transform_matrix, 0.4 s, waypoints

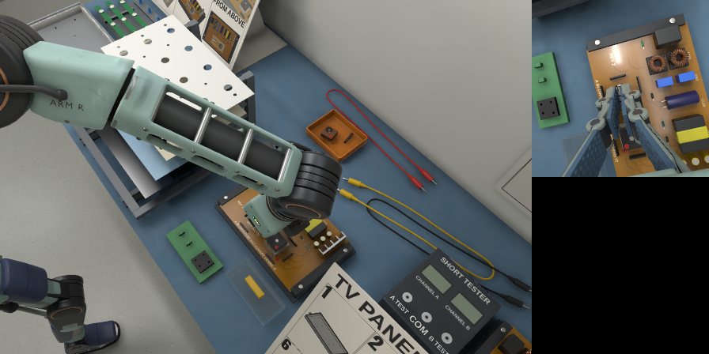R 619 17 62, -16 35 -93, 92 39 -1, 5. Base. Camera 545 -308 754, 13 50 -85, 97 -26 0
matrix: -0.363 0.919 -0.156 0.619 0.851 0.395 0.345 0.017 0.379 -0.007 -0.925 0.062; gripper: 0.005
base: 0.000 0.000 0.000

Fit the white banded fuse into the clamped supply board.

matrix: -0.364 0.918 -0.156 0.618 0.847 0.396 0.353 0.018 0.386 -0.004 -0.922 0.057; gripper: 0.000
base: 0.001 0.000 0.000
